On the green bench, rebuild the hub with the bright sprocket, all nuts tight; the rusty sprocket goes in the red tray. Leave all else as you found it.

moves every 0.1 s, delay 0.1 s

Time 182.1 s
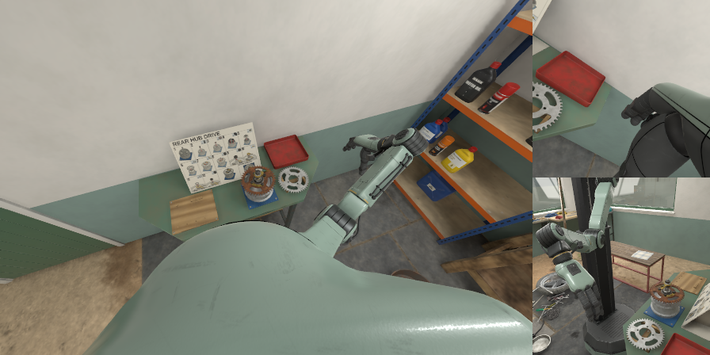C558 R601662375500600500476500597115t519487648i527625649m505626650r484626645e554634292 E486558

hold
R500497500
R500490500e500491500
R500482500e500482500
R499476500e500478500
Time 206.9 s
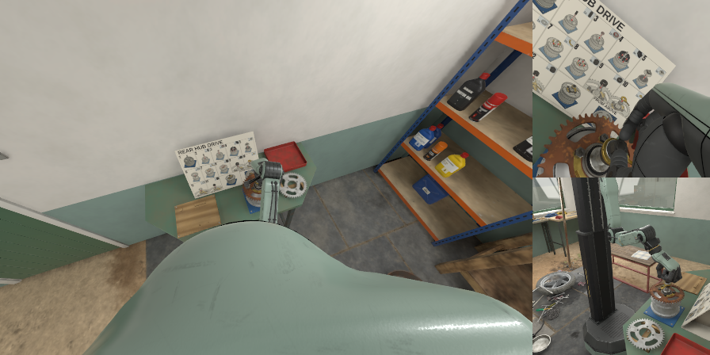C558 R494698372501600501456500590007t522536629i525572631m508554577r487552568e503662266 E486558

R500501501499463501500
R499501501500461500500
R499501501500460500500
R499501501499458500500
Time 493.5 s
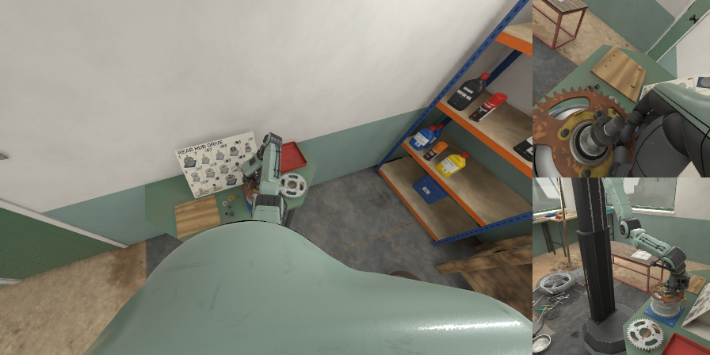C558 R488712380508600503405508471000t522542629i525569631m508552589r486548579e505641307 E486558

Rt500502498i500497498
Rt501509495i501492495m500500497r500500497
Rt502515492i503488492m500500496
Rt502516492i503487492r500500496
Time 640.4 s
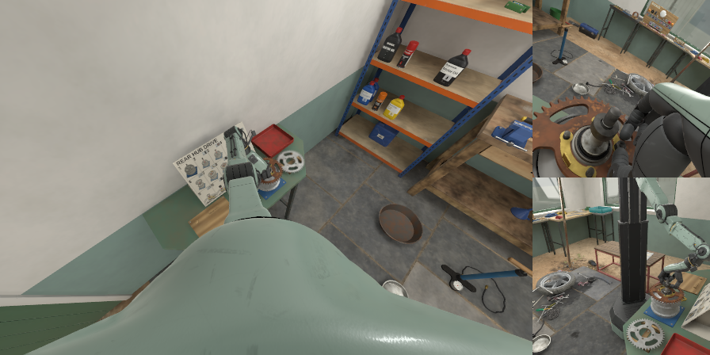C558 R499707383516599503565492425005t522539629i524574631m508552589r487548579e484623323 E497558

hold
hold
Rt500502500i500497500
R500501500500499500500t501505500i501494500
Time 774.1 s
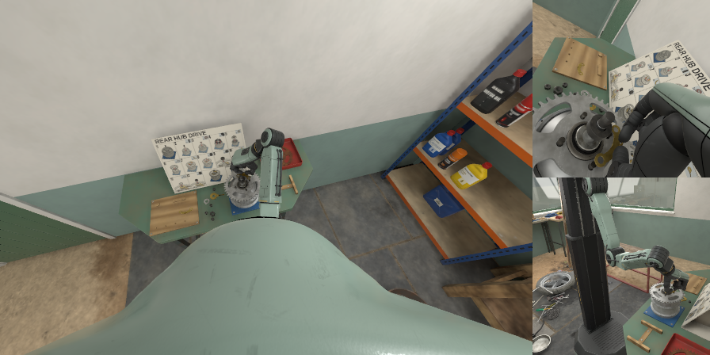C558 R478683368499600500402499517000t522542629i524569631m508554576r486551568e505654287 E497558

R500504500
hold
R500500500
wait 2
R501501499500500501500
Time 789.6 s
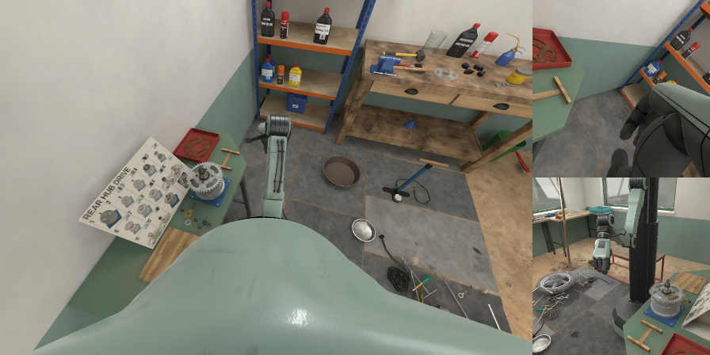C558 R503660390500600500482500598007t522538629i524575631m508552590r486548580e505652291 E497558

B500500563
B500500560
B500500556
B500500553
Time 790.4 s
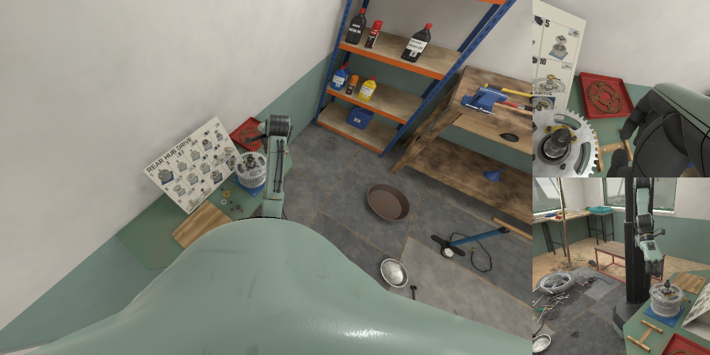C558 R503660390500600500482500598007t522538629i524575631m508552590r486548580e506652291 E497558

B500500525
B500500519
R501500500 B500500512
R502500500 B500500505
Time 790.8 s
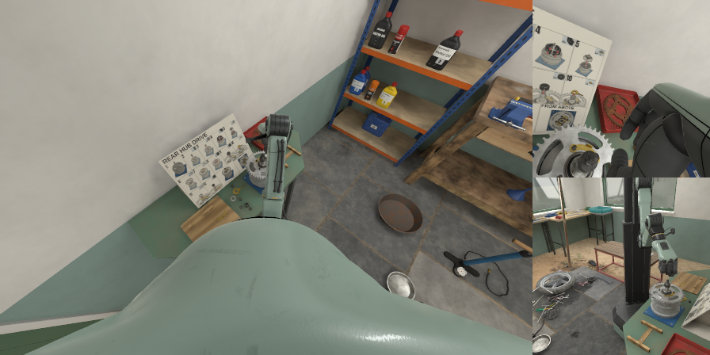C558 R503660390500600500482500598007t522538629i524575631m508552590r486548580e507652291 E497558

hold
hold
hold
R499498499
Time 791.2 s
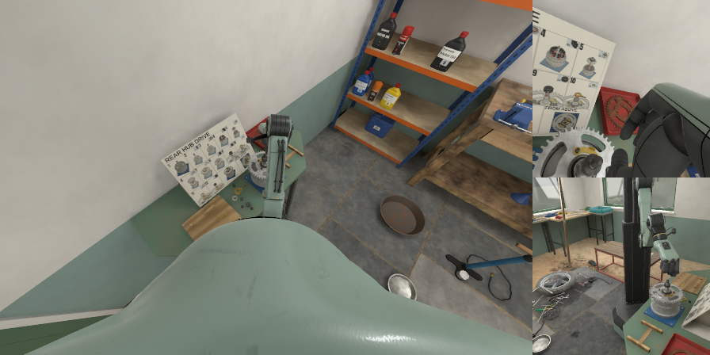C558 R503660390500600500482500598007t522538629i524575631m508552590r486548580e507652291 E497558

R497497496500501500500
R493500491500504500500
R488505486500506500500
R483514480500508500500
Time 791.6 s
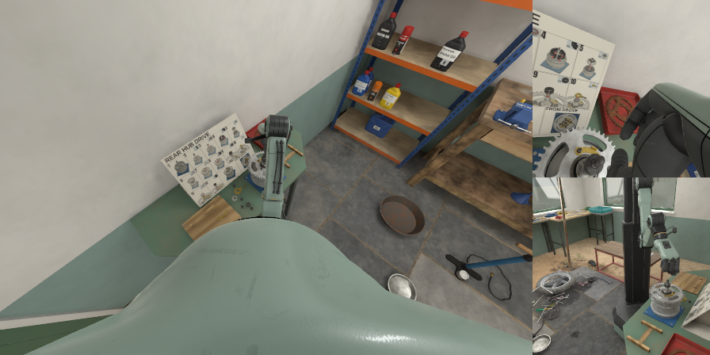C558 R501660387500600500487500599007t522538629i524575631m508552590r486548580e505654288 E497558

R479520475500510500500
R475526469500512500500
R472529466500513500500
R471530465500514500500
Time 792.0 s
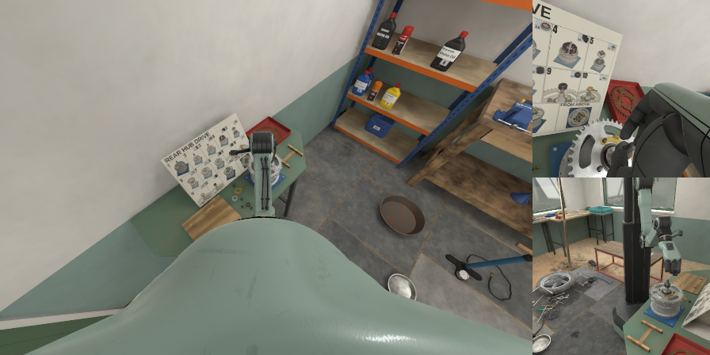C558 R492670375500600500503500600007t522538629i524575631m508552590r486548580e500660271 E497558

R471530465499514500500
R471530465499514500500
R471530465500514500500
R472530465500514500500
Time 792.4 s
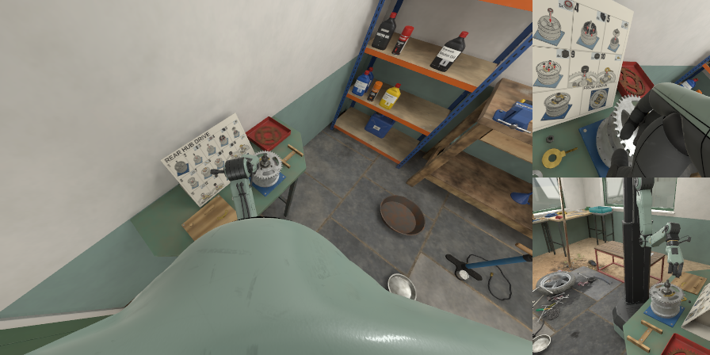C558 R479683360500600500525500597007t522538629i524575631m508552590r486548580e499663254 E497558

R472531465499514500500
R472531465499514500500
R471530466500513501500
R473528468500512501500
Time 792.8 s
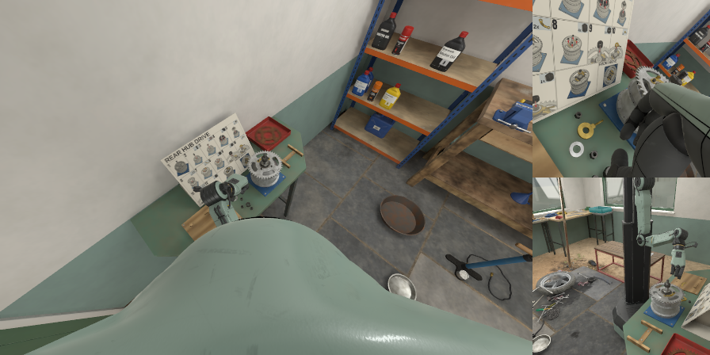C558 R466697344501600500545499589007t522538629i524575631m508552590r486548580e502664246 E497558

R476525471499512501500
R480522476499510501500
R483520481499508501500
R488518487499506500500
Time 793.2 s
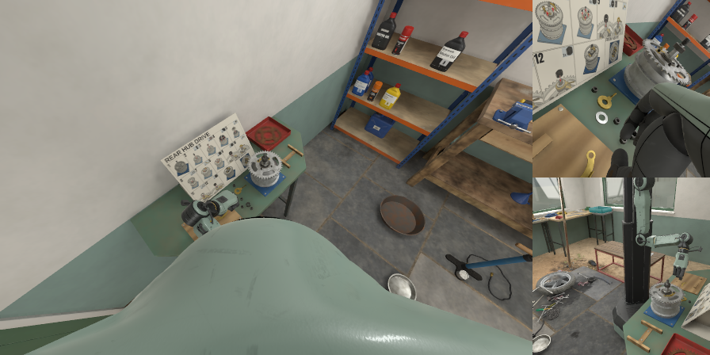C558 R456707332500600501559499581007t522538629i524575631m508552590r486548580e502664245 E497558

R493516492499503500500
R497512496
R499507498
R500503500
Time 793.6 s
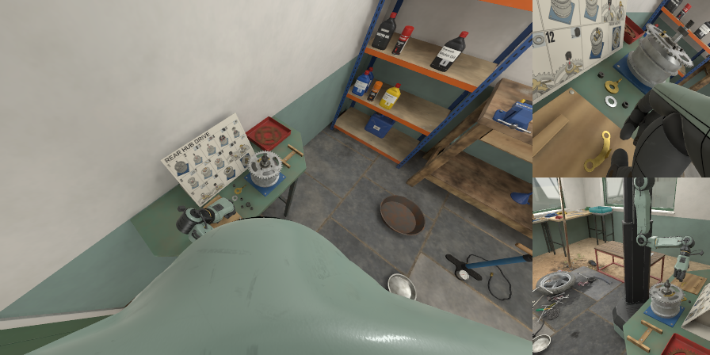C558 R453714329501600500563499578007t522538629i524575631m508552590r486548580e501664245 E497558

hold
hold
hold
R500500500
R500501500e500497500
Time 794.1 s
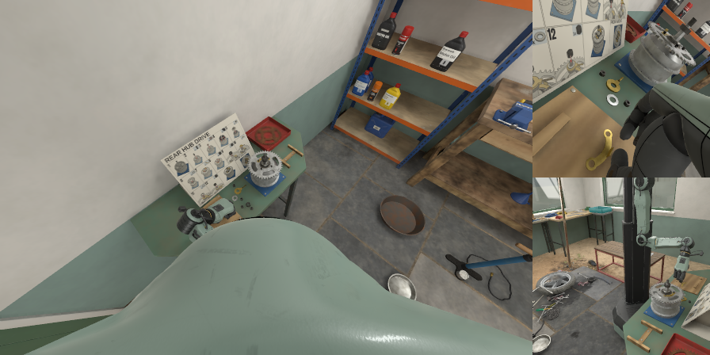C558 R453714329500600500562500578007t522538629i524575631m508552590r486548580e501664245 E497558

Re500493500
Re500489500
Re501486500
Re500484500
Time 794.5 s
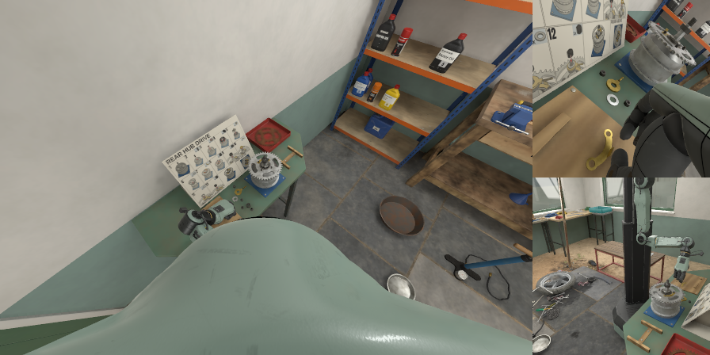C558 R453719329500600500562500578007t522538629i524575631m508552590r486548580e501664245 E497558

Re500482500
Re500481500
Re500480500
Re499480501
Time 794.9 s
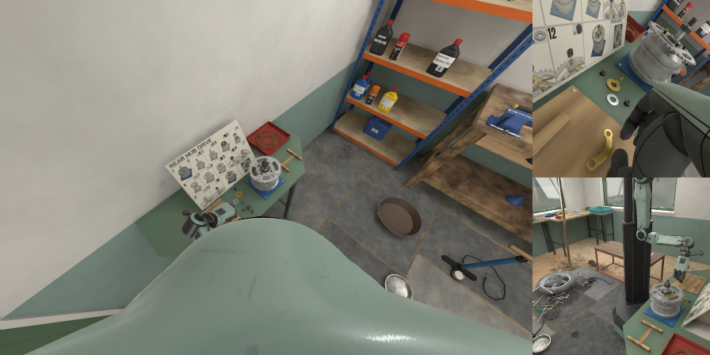C558 R453727329501600500562500578007t522538629i524575631m508552590r486548580e501664245 E497558

Re499480501
Re499481501
Re499483501
Re499486501
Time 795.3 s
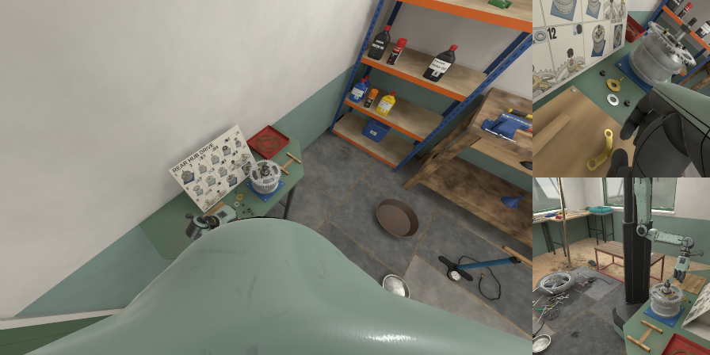C558 R453736329500600500562500578007t522538629i524575631m508552590r486548580e501664246 E497558

R501499500e499489501
Re499492501
R500499500
hold
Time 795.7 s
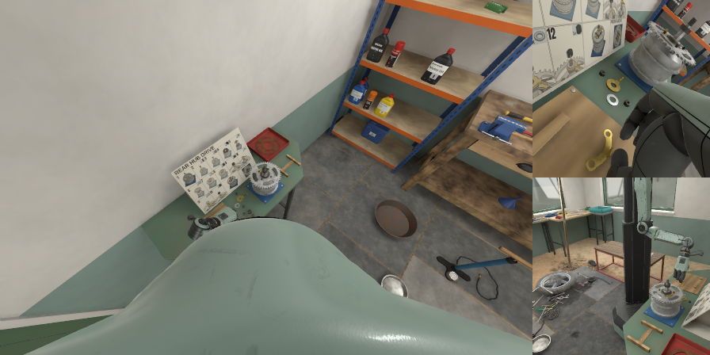C558 R453739329500600500562500578007t522538629i524575631m508552590r486548580e500664246 E497558

hold
R499503500500502500500
R498507501
R497508501500502501500
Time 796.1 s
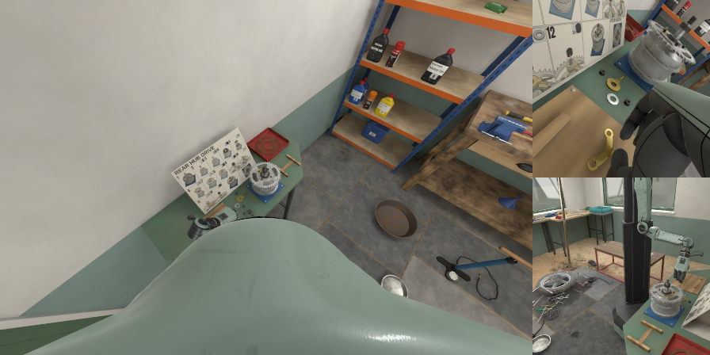C558 R453740329500600500564500577007t522538629i524575631m508552590r486548580e499664247 E497558

R498508501
R499507501
R500504500
hold
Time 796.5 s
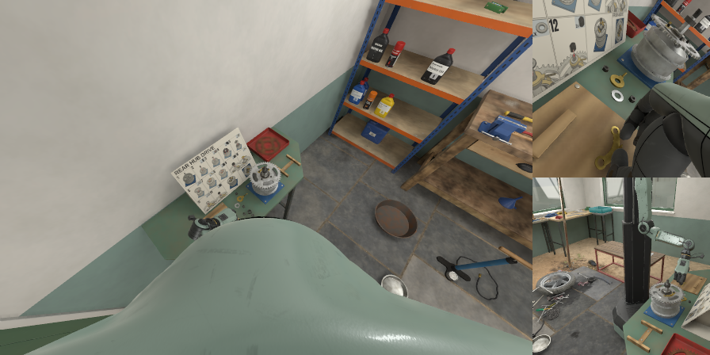C558 R452743330499600500565500576007t522538629i524575631m508552590r486548580e498664248 E497558

hold
R500500500
hold
Rt500503500i500498500
Rt500506500i501495500
Ri501495500
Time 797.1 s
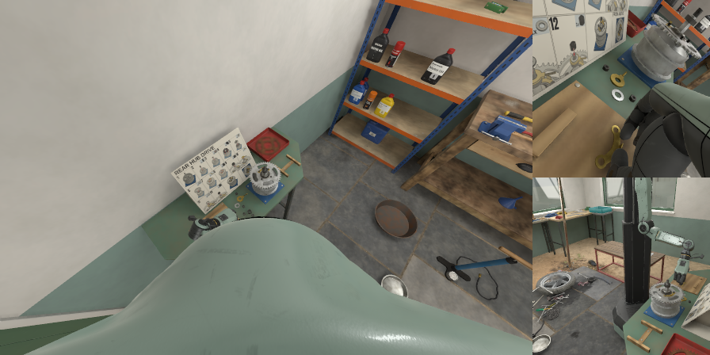C558 R452744329499600500565500576005t522539629i524574631m508552590r486548580e498664248 E497558

Ri501494500
Rt500499500i500497500
Rt500500499i500497498m500500499r500500499
Rt501503497i501496497m500500496r500500497
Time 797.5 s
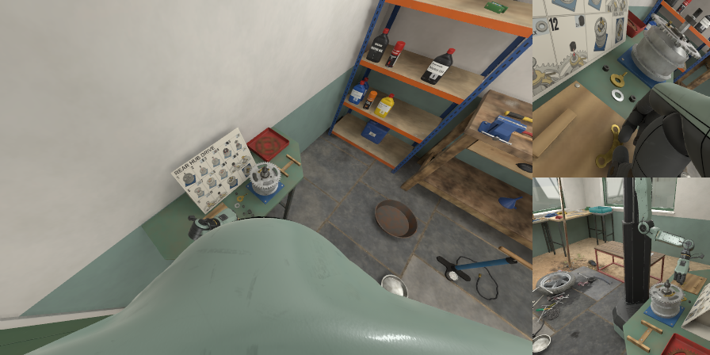C558 R452743329499600500565500576000t522542629i524569632m508552590r486548580e498664248 E497558

Rt501506496i501495496r500500496
Rm500500496r500500496
R500498500t500508497i501494497m500500496r500500497
R500496500m500500496r500500497
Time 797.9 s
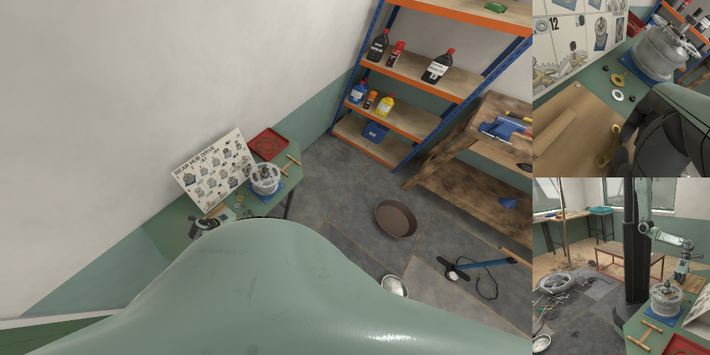C558 R452743329499600500565500576000t523542628i524569630m508553585r487548575e498664248 E497558

R500494500m500500496r500501497
R500493500t501507497i501493497m500500496r500501497
R500492500m500500496r500501497
R500491500
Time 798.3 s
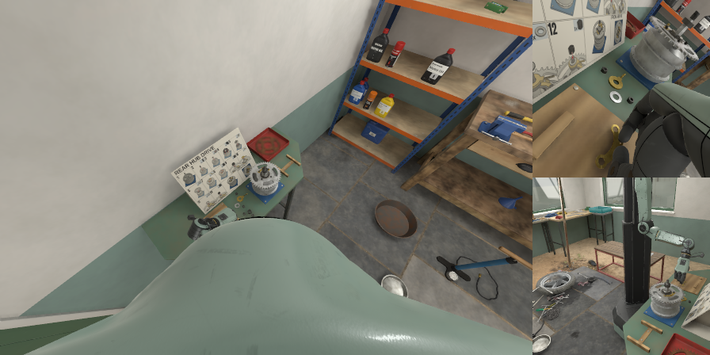C558 R452741329499600500565500576000t522542629i524569631m508553579r486549571e499664247 E497558

R500493500m500501497r500501497
R500496501
R500498501
R500499500r500502499
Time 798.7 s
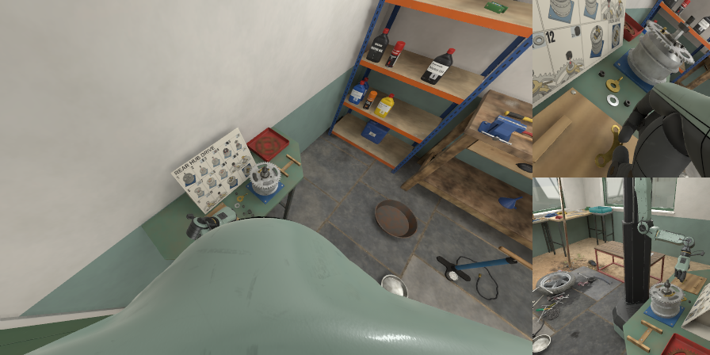C558 R452738330499600500565500576000t522542629i524569631m508554576r486550568e499664247 E497558

hold
hold
R501496501
R503491502500501500500
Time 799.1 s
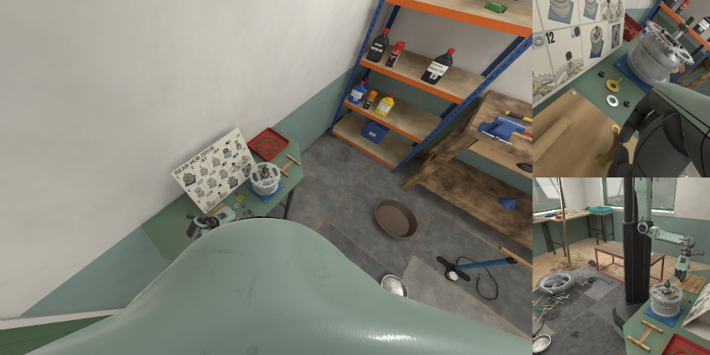C558 R453737330499600500565500576000t522542629i524569631m508554576r486552567e499664247 E497558

R508486506500503500500
R513481510500504500500
R520476516501506501500
R527473521502508501500
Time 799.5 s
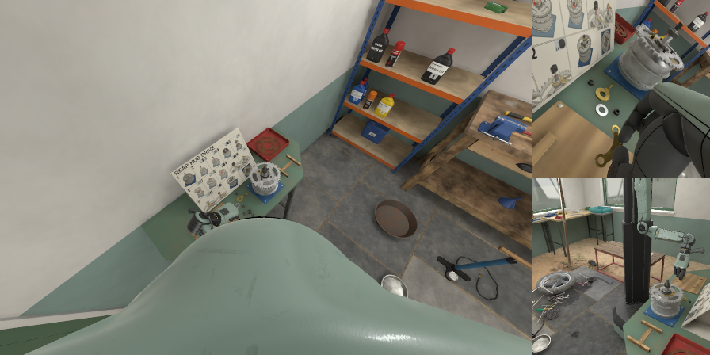C558 R458729334498600501569501572000t522542629i524569631m508554576r486552567e500664247 E497558

R531470523502509501500
R532468524502509501500
R532467525502509501500
R533468526502509500500
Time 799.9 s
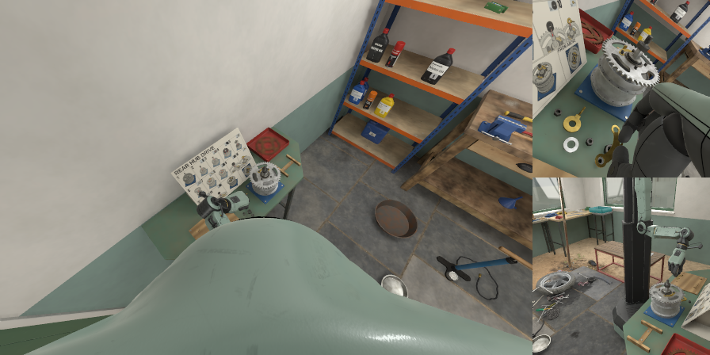C558 R472715345496600504578501562000t522542629i524569631m508554576r486552567e500664248 E497558

R534471527503510500500
R536476529503510500500
R536482531502510500500
R536488532502510500500
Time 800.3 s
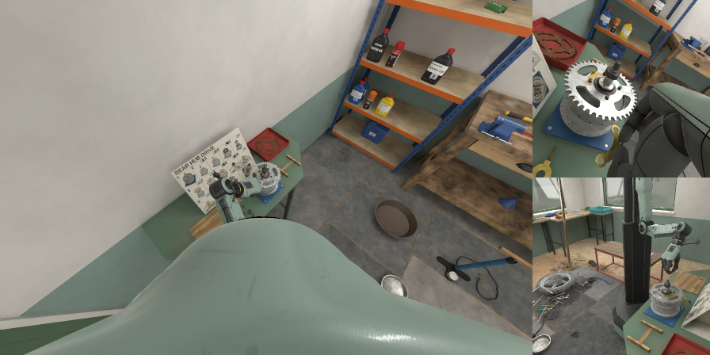C558 R488704358495600507587500550000t522542629i524569631m508554576r486552567e498663256 E497558

R533495533502509499500
R529500531501508499500
R523505527501507499500
R518508523502505500500
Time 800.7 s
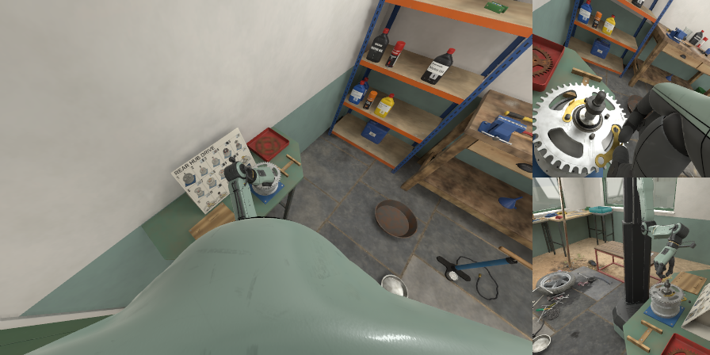C558 R501704371497600509592500539000t522542629i524569631m508554576r486552567e497661267 E497558

R513509517501503500500
R509510511501502499500
R504509506
R501507502
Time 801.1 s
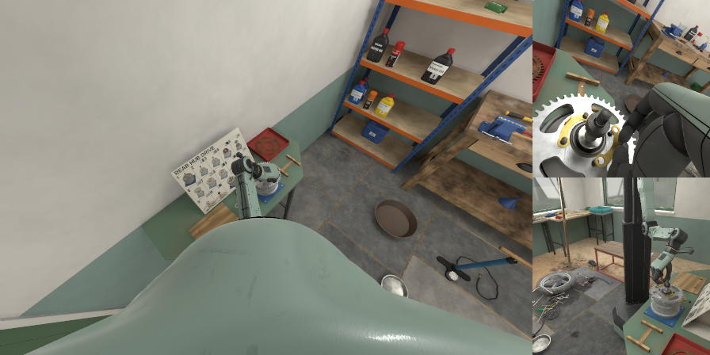C558 R505708377497599510594499535000t522542629i524569631m508554576r486552567e497660272 E497558

R500503500500500500500
hold
hold
R499501500501501499500
R498501500
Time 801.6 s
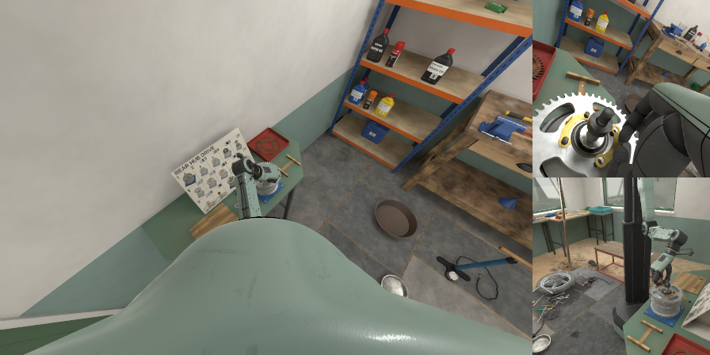C558 R506709377497599511594499535000t522542629i524569631m508554576r486552567e497660272 E497558

R498502500
R499503501
R500502500
R500501499
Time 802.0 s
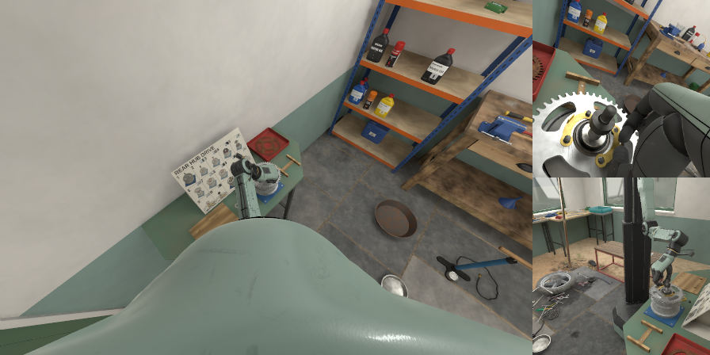C558 R505710377498599511594498534000t522542629i524569631m508554576r486552567e497660272 E497558

R501501499
R502501500
hold
R500501501
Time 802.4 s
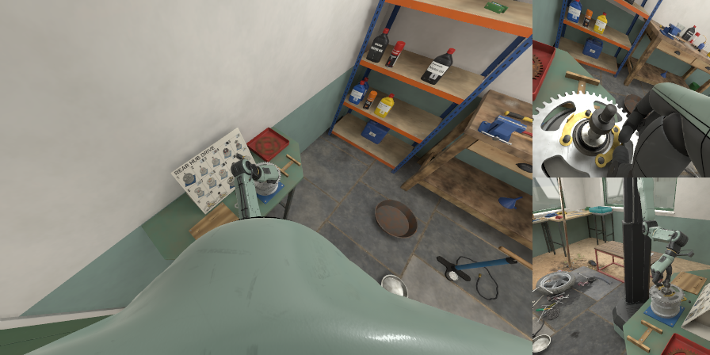C558 R506710377498599511594498534000t522542629i524569631m508554576r486552567e497660272 E497558

R499501501
R499501500
R499501499
R500501499
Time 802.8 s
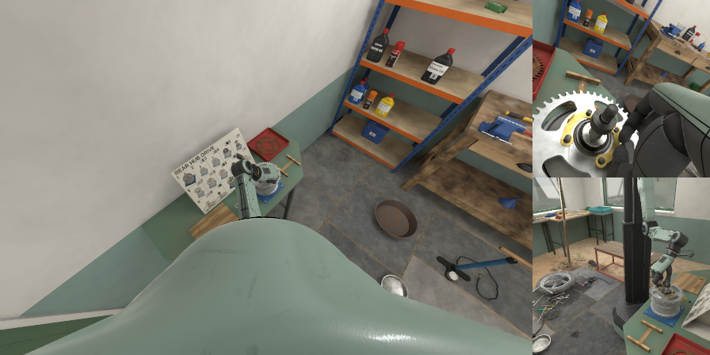C558 R505711377498599511594498534000t522542629i524569631m508554576r486552567e497660272 E497558

hold
R500501500
hold
hold
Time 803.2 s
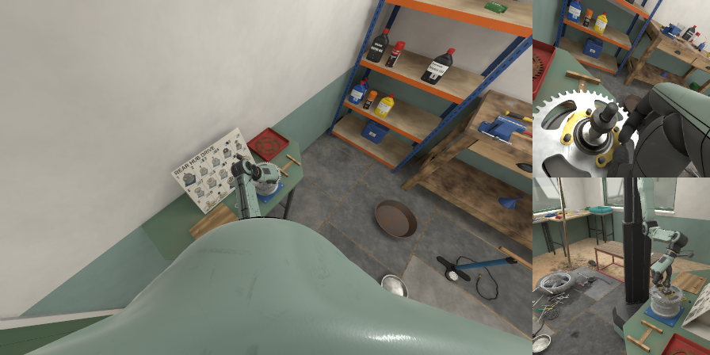C558 R505711377498599511594498534000t522542629i524569631m508554576r486552567e497660272 E497558

hold
Rt500503499i501496498
Rt499500500i500499500
Rt500499500i500501500
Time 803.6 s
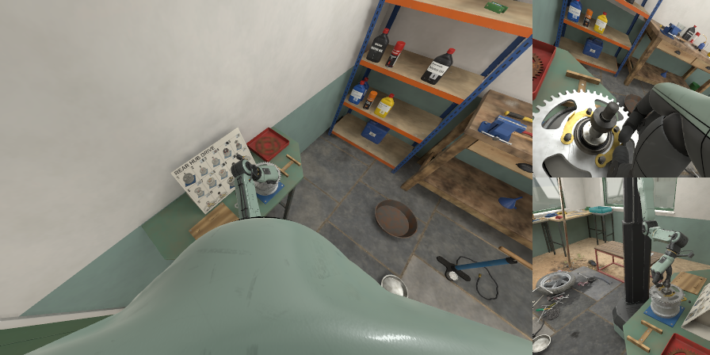C558 R505711377498599511594498534000t522542629i524569631m508554576r486552567e497660272 E497558

hold
Rt501498500i500502500m500500501r500500501
Rt500498500i499504500m500499506r500498505
Rt500499500m500500507r500499506
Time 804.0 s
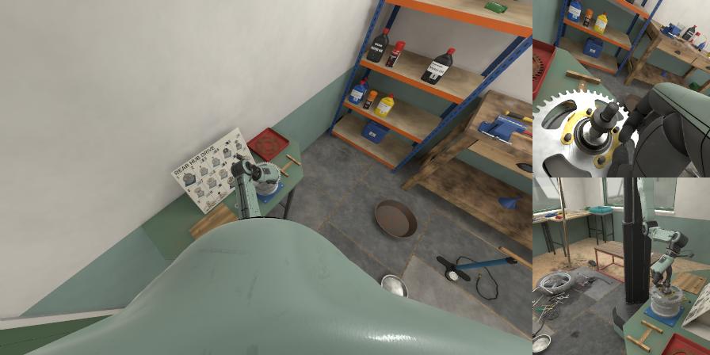C558 R505711377498599511594498534003t523540629i524571631m508554576r486552568e497660272 E497558

Ri500502499m500500507r500499506
Rm500500507r500499506
Rm500499506r500498505
R500498500r500498504
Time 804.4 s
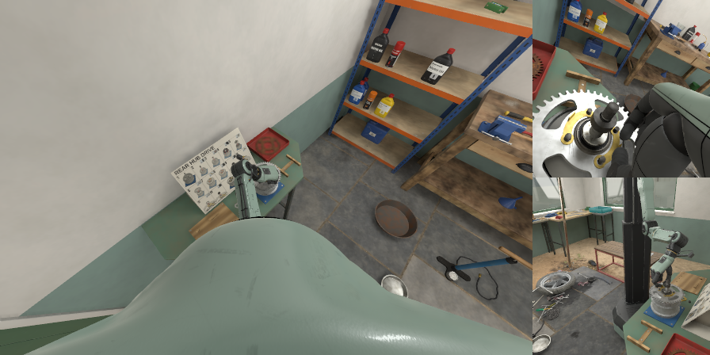C558 R505711377498599511594498534004t522540629i524573630m508553586r487550576e497660272 E497558

R500496500
R500494500m500500501
R500493500r500500501
R500494500
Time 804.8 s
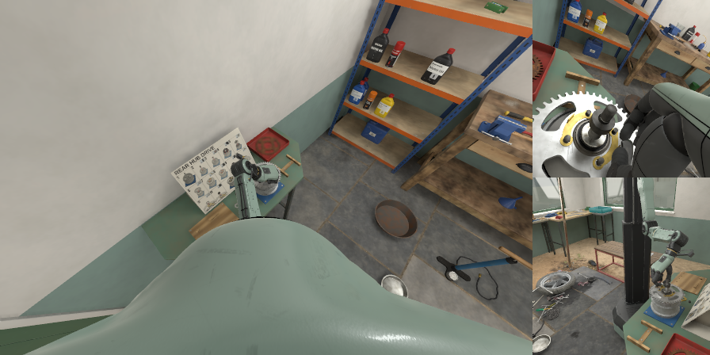C558 R505709377498599511594498534004t522540629i524573630m508552589r487548579e497660272 E497558

R500495500
hold
R500499500
hold
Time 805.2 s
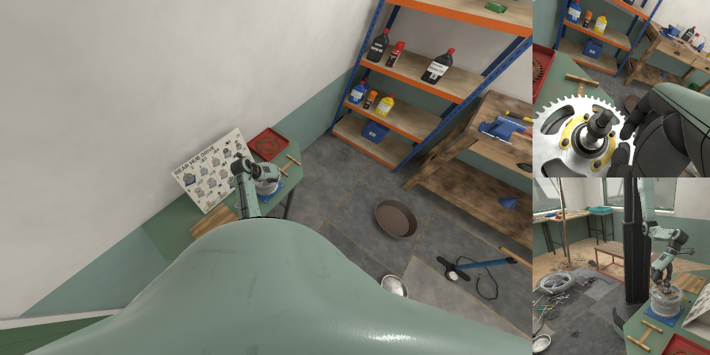C558 R505707377498599511594498534004t522540629i524573630m508552589r487548580e497660272 E497558

hold
R500496499t500499500
R498493496
R493493490500499500500
R487495485501498500500
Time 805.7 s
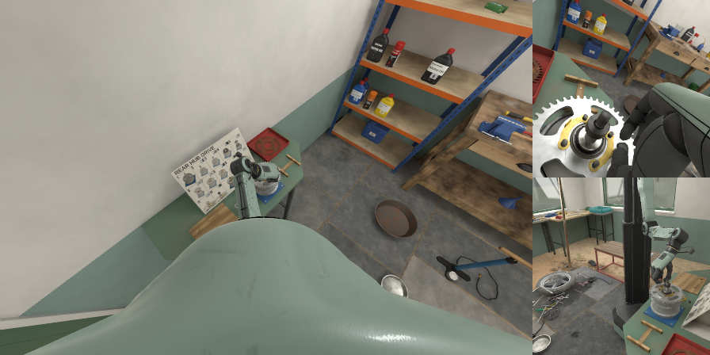C558 R504705375498599511594498534005t522539629i524573630m508552589r487548580e497660270 E497558

R479498480501497500500
R472501478501496501500
R464503482500495501500
R457505488499494501500
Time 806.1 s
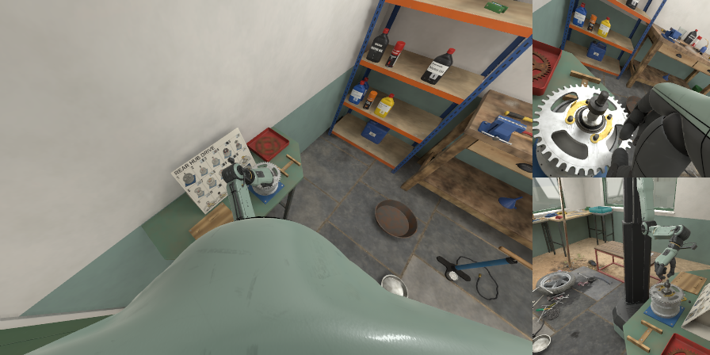C558 R494705367497599513592498539005t522539629i524573630m508552589r487548580e496662263 E497558

R453509495500493501500
R452514499500492501500
R456519500499492501500
R462524501499493501500
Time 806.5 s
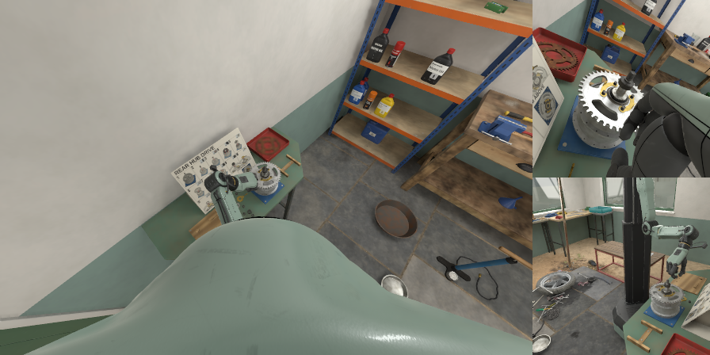C558 R474710365496599512587498549005t522539629i524573630m508552589r487548580e492661264 E497558

R471529503500494501500
R478532506500494502500
R486534510500494502500
R493535513500494501500
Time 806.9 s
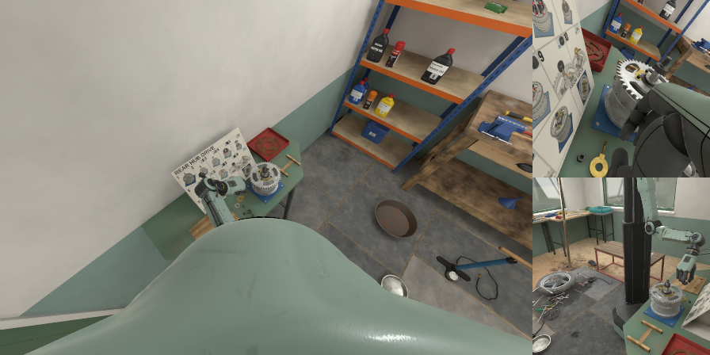C558 R461723366494599511582499557005t522539629i524573630m508552589r487548580e488660267 E497558

R499532513500495501500
R503528511501497501500
R503523508501498501500
R502518505
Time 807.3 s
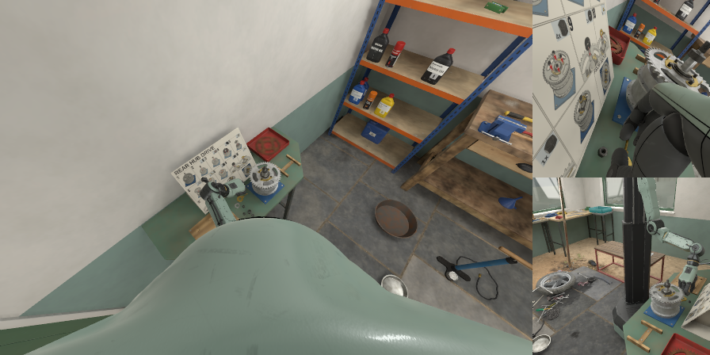C558 R460737371492599511578499562005t522539629i524573630m508552589r487548580e486659272 E497558

R502512503
R502507502
R501503500
hold
